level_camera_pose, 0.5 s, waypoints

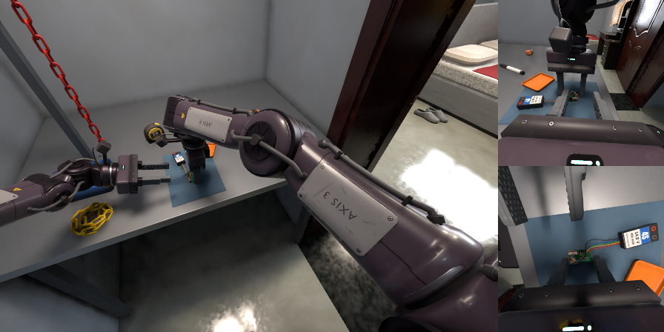R -179 523 480, -13 99 -4, -35 -1 93, 49. L -246 458 427, 90 30 33, 34 2 -94, 45. Camera 539, 0 71 70, 100 0 0
R455631370487599496465499593049 L439615357590530533534502406045

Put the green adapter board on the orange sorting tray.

R455631369461591485465500594045 L435607352590530533534501406045
